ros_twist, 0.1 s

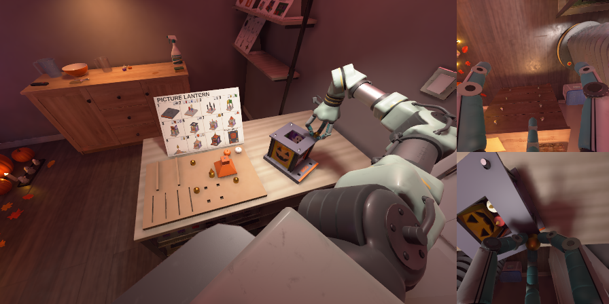R 262 -710 181, -1 0 -100, -84 -54 1, 19, tips 0 -18 145, 15 9 146, -16 8 145. L 308 501 277, 0 0 -100, 0 -100 0, 142, tips 0 82 147, 71 -41 147, -71 -41 147. Base. Head -40 46. Camera 85 -53 646, 53 -45 -72, -65 -76 0

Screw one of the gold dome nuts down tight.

right_twist: {linear: {x: 0.001, y: 0.006, z: -0.001}, angular: {x: -0.03, y: -0.03, z: -2.10}}
right_gripper: {position: 0.004}
right_thumb: {thumb_x: 0.000, thumb_y: 0.000, thumb_z: 0.000}
right_index: {index_x: 0.000, index_y: 0.000, index_z: 0.000}
right_middle: {middle_x: 0.000, middle_y: 0.000, middle_z: 0.000}
left_twist: {linear: {x: 0.000, y: 0.000, z: 0.000}, angular: {x: 0.00, y: 0.00, z: 0.00}}
left_gripper: {position: 0.142}
left_thumb: {thumb_x: 0.000, thumb_y: 0.000, thumb_z: 0.000}
left_index: {index_x: 0.000, index_y: 0.000, index_z: 0.000}
left_middle: {middle_x: 0.000, middle_y: 0.000, middle_z: 0.000}
cmd_vel: {linear: {x: 0.000, y: 0.000}, angular: {z: 0.00}}
head: {pan: 0.00, tilt: 0.00}
